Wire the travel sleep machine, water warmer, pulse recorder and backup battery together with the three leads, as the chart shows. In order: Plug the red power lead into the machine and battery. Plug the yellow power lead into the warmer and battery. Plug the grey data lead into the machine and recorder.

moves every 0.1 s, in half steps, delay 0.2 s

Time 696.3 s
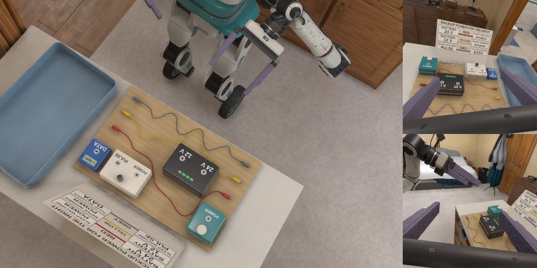C570 R502801465556529422418503442128e416837531 L539812410438550439421463549128e630833440

hold
R493504497501502502500
R484512493503506501500
R470526486508512502500
R454542479512518504500
R436552474515522505500
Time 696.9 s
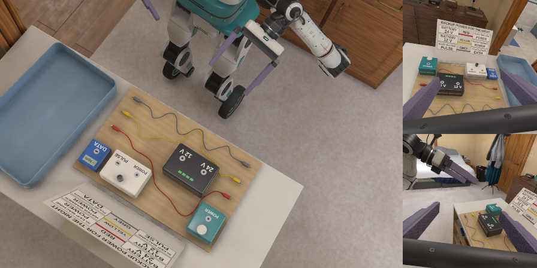C570 R499803464553531421417503445128e416838532 L539812410438550439421463549128e630833440

R425562474518528505500
R418566478520530506500
R417564484521530508500
R415564489521530508500
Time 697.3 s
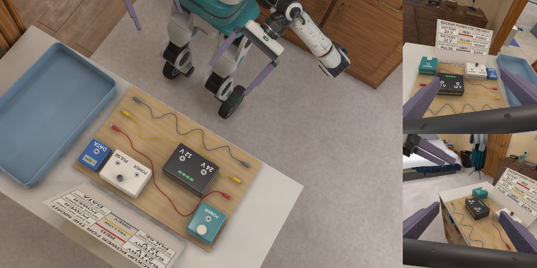C570 R485815459537542417408506461128e413839538 L539812410438550439421463549128e630833440

R416564494521532508500
R417562495520532506500
R416562498520530506500
R422558499519528507500
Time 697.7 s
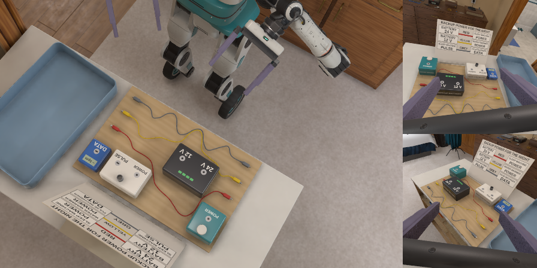C570 R467829457516557419401505484128e411839545 L539812410438550439421463549128e630833440

R432550500516526507500
R448538500513520506500
R467524500509512504500
R481512500506506501500
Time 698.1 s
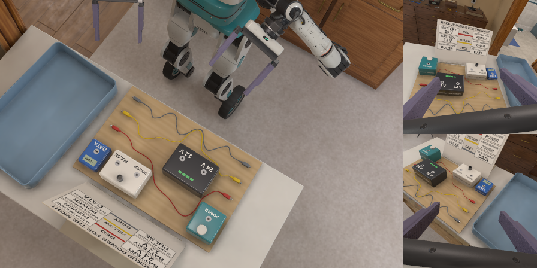C570 R451841456497567426400502505128e410840549 L539812410438550439421463549128e630833440

R493504500
hold
hold
hold
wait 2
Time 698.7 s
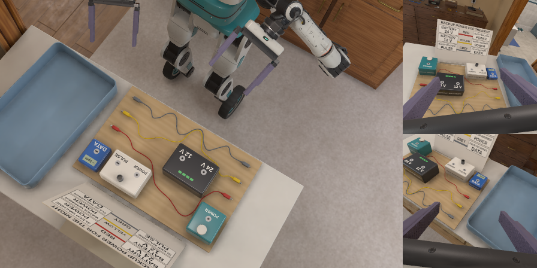C570 R447843456494570428400500509128e410839550 L539812410438550439421463549128e630833440

L496498498499500503500
L492494495501500506500
L487488491502498511500
L483482487501498513500
L476478484502498518500
L472474482502498522500
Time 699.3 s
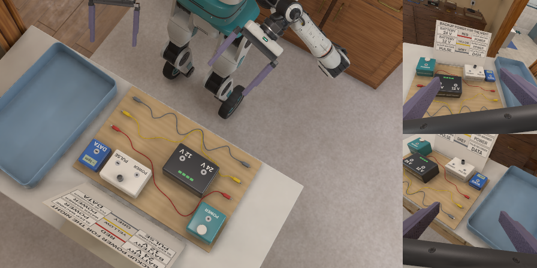C570 R447843456494570428400500509128e410839550 L537810409437547439423459548128e630833440

L470470479502498525500
L468466475504498528500
L465462475503498531500
L464458473502498534500e496502498
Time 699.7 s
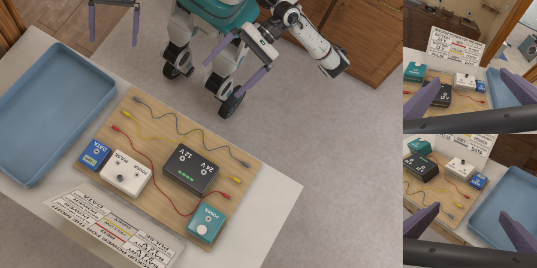C570 R447843456494570428400500509128e410839550 L531805405431538438429447546128e630833439

L462454470503500536500e499500498
L462452470503502538500e493504497
L463450471501504539500e493510497
L462452474502506541500e493510497
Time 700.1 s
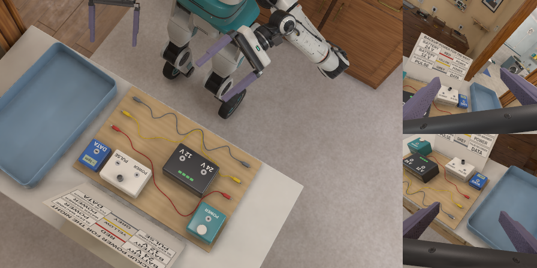C570 R447843456494570428400500509128e410839550 L523796399424522439444430544128e629833439

L464452476502508541500e492508495
L464454480501510539500e489506493
R500500500 L463458486500514538500e491506494
L464466495498518539500e494506499
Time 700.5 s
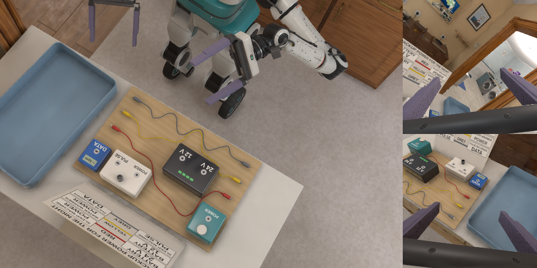C570 R447843456494570428400500509128e410840550 L515785393418500442469416544128e628833438

L464472503499522536500e493506497
L463482516499526532500e492506495
L463488528496530528500e492506495
L464498544493536523500e495502496
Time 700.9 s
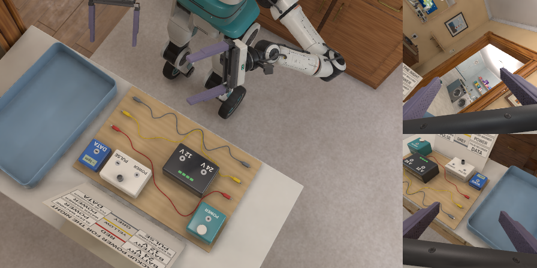C570 R447843456494569428400500509128e410839550 L507778391415476453500411546128e626834437

L462510564492544517500
L461524588489550509500e493498493
L463536610487554501500e490498492
L466552630482556490500e489492490
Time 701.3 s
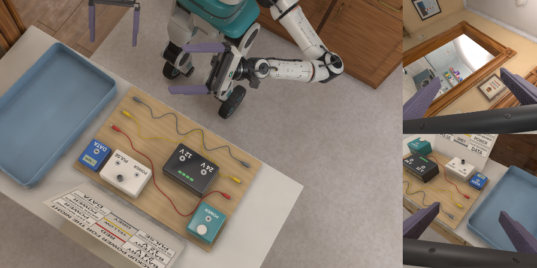C570 R447843456494570428400500509128e410840550 L499777401411460479528415545128e624835435

L473564637477554479500e488488489
L481574632475550471500e487488487
L487584619472542466500e486482485
L495592605468536461500e486482485
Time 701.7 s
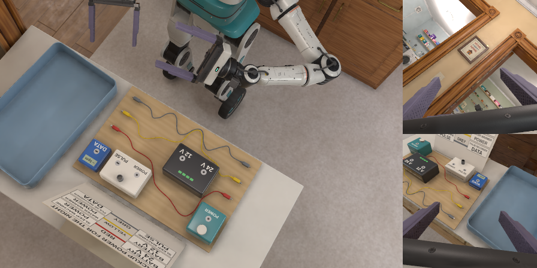C570 R447843456494570428400500509128e410839550 L491788427409465520541418541128e622834433

L503600588466528457500e487482487
L508608566467522455500e487482487
L513612544466514453500e488484489
L517612523466506453500e489486490
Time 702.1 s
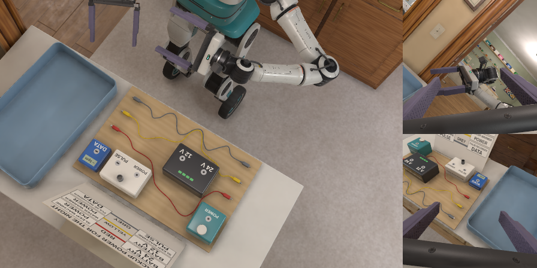C570 R447843456494570428400500509128e410840550 L490808451413498549530419550128e619831431

L519608500464498454500e489484490
L522600479465492456500
L523588462465486458500
L525576446464480461500
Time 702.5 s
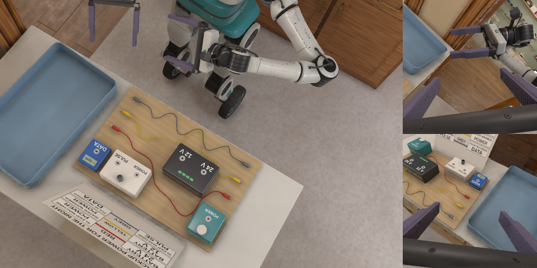C570 R447843456494570428400500509128e410839550 L493832456422540549505427569128e617828428

L525562435464476466500
L524548426466472472500
L525532419466470476500
L525518419467468481500
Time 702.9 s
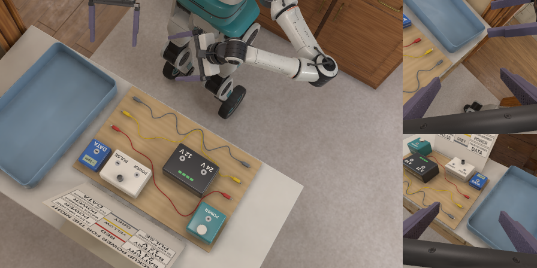C570 R447843456494570428400500509128e410839550 L499849445434571523476450583128e615824427

L524506421470466486500
L522496422471468492500e496482498
L521486428472470494500e495480496
L522480434475470497500e496484498
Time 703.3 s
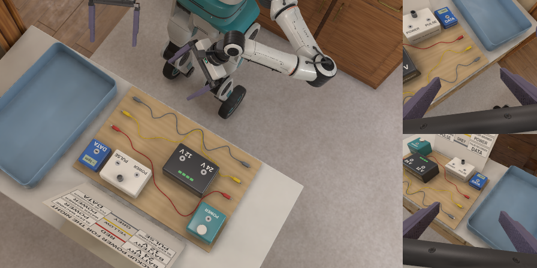C570 R447843456494570428400500509128e410839550 L504854428443582490450476583128e613822425

L519478441477472500500e499490498
L518476449479476501500e496492498
L516474457482480502500e496492498
L513476464485482502500e496492498
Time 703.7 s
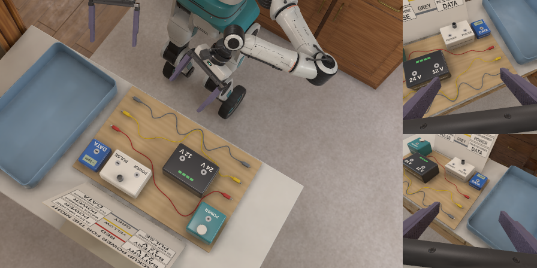C570 R447843456494570428400500509128e410840550 L508850413450578462432492573128e613818425

L511480472488484503500
L508484479490488504500
L505488485492492503500
L504492491
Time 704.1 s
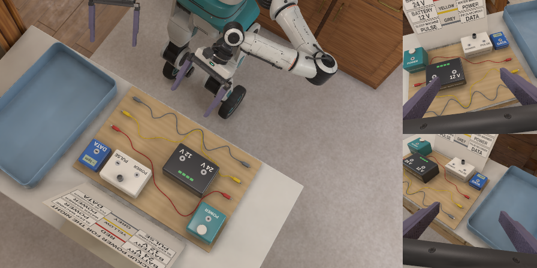C570 R447843456494569428400500509128e410840550 L511845405455572447423499563128e612817425

hold
hold
hold
B503500502
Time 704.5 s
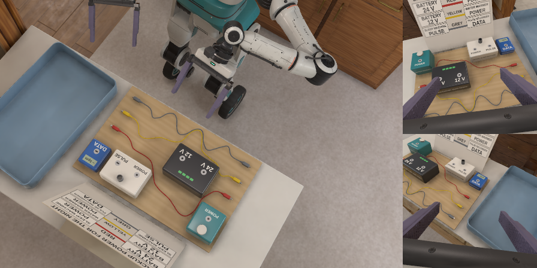C570 R447843456494570428400500509128e410840550 L512843402456570443420500561128e612817424

B513500508
B529500517
L498504497500500500500 B543501526
L499504494 B553502532
B556502534
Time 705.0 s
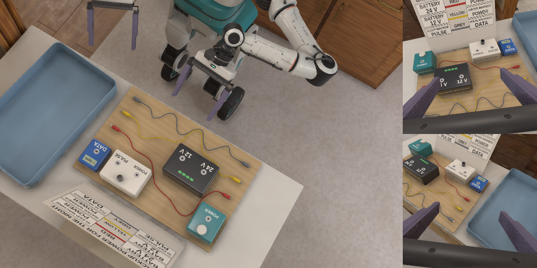C570 R446842450495569428400500506128e406840542 L513842398458569442419500559128e611817422

R502500499 L502500499 B555502533
B548501530
B537501523
B523500514
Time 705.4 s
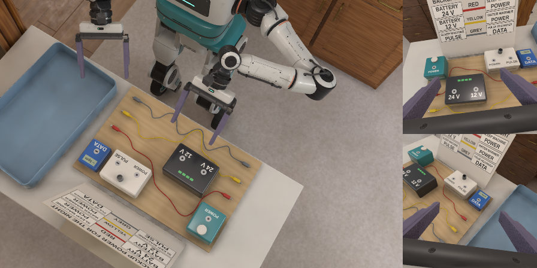C570 R442843421503570428400500496128e393840509 L513843376464570438414500550128e610817410

R501496506 L500498504
hold
R500498504498502501500
hold
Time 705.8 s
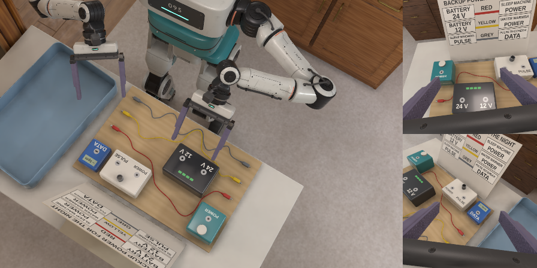C570 R441843407506570429400500491128e388840493 L514843365467570436411500546128e609817405

hold
hold
hold
R500504500503498501460 L502504499501504497460
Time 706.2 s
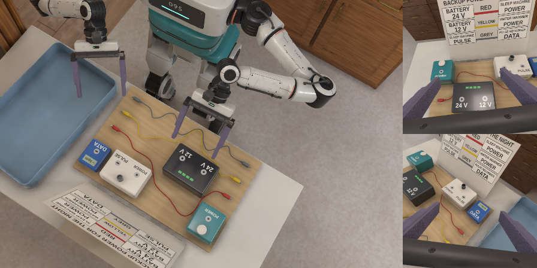C570 R441843408505569428400500493128e389840494 L514843366467570436411500546128e609817405

R502510499507496503460 L504508495503506493460
R503516498509494506460 L509516492504512488460
R503522498514490510500 L514522492504518483500
R503528498519486512500 L519526488506522480500
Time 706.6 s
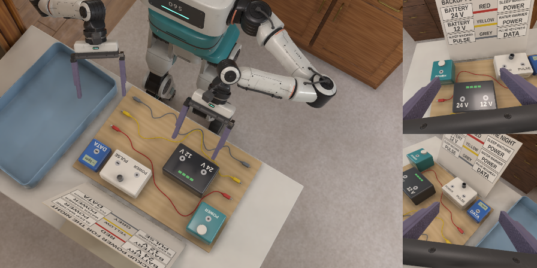C570 R441844408506571430400499491128e389839493 L515844366467571438412502548128e609817405

R503532498522486512460 L519528486507524477460
R503534498522486512460 L519532486507524474460
R503534498522484512463 L519532486507524474463
R503532498520484513500 L519532486507526474500
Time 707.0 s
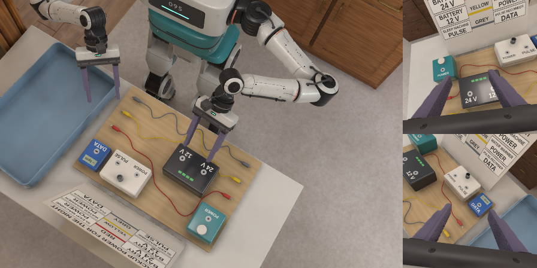C570 R442850408505580440402493481071e390837488 L518849363469578446422512562071e611817407

R504532500520486513500 L522532486507526474500
R503532498520486513500e510480475 L522530486507526474500
R503534498522486512500e507470477 L521530485506526475500
R503532498522486512500e507464477 L521530485506526475500
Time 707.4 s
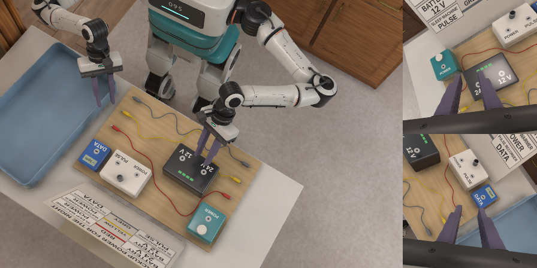C570 R443857407503589454406487469034e393835482 L523856360476586456439522576034e610817406

R503530498522484512500e510464475 L521530485507526474500
R502530499520484513500e517472471 L523528483507526474500
R502530499520486513500e518478472 L523528483507526474500
R503530498522486512500e521472470 L524528485506524472500
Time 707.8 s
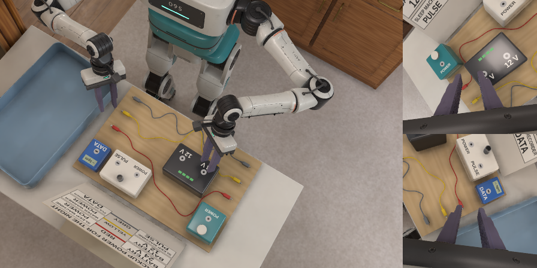C570 R444864407499595470412485456034e395828477 L527863357485592465461527588034e607818404

R503530498522484512500e523464469 L524528485505524473500
R502530499520484513500e524470471 L523528483506526475500
R501528497520486513500e529482470 L523528483507526474500
R501528497520486513500e535484466 L523528483507526474500
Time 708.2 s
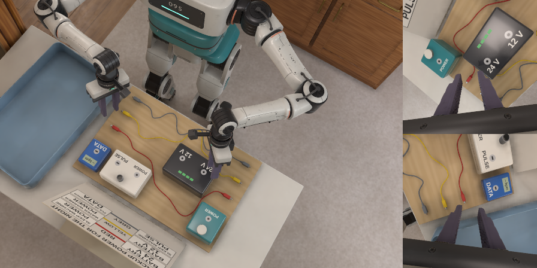C570 R444871407492599485419485443034e400822470 L532869354498596471484528595034e602818401

R501530497520484513500e535478469 L523528483506526475500
R502528499522484512500e538474467 L524528482506526475500
R502528499522486512500e542478469 L524528482507526474500e487506494
R501528497520486513500e545490470 L523528481506524472500e474502488
